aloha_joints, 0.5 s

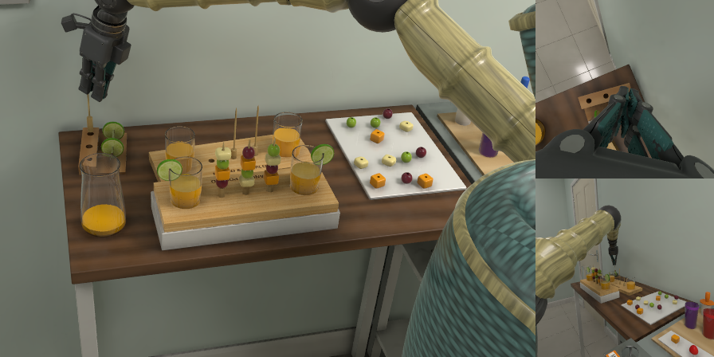R joints 118 -7 43 50 -39 -61 11, 978 174 134, 24 13 -96, 47 -88 0, 2. Torso joints 538. Base. Camera -300 770 955, 62 -51 -59, -60 -80 7
[2.053, -0.124, 0.756, 0.877, -0.676, -1.066, 0.194, 0.02, 0.538, 0.000, 0.000, 0.000]

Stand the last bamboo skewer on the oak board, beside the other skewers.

[2.197, -0.045, 0.725, 1.084, -0.687, -1.031, 0.414, 0.00, 0.539, 0.000, 0.000, 0.000]
